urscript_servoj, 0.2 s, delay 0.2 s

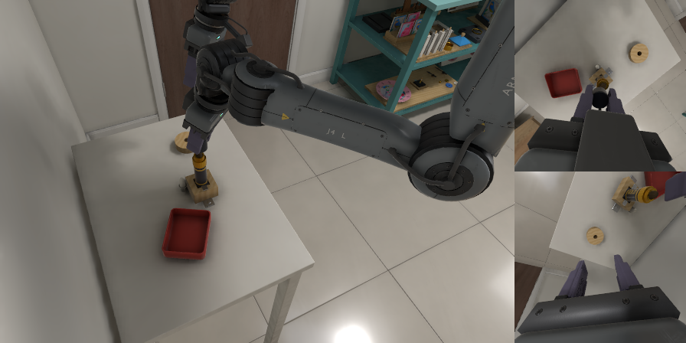R joints 17 33 -42 110 -76 -62 152, 391 -144 215, 28 8 -96, 45 87 21, 50. L joints -3 7 -29 103 -27 -79 26, 390 34 187, 25 -15 -96, -52 -86 0, 28. Torso joints 674. Base. Camera 365 566 726, -12 -63 -77, -99 12 6
servoj([0.2982, 0.5745, -0.7353, 1.9118, -1.3316, -1.0767, 2.6582]) # right
rq_move(118) # right
servoj([-0.0515, 0.1225, -0.5138, 1.7992, -0.4649, -1.3803, 0.4603]) # left
rq_move(178) # left
set_torso([0.674])
set_base([0.000, 0.000, 0.0000])

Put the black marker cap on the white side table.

servoj([0.1067, 0.3851, -0.4317, 1.8964, -1.4283, -1.2313, 2.4543]) # right
servoj([-0.0527, 0.1250, -0.5133, 1.8026, -0.4621, -1.3819, 0.4631]) # left
rq_move(255) # left
set_base([0.000, 0.000, -0.0002])
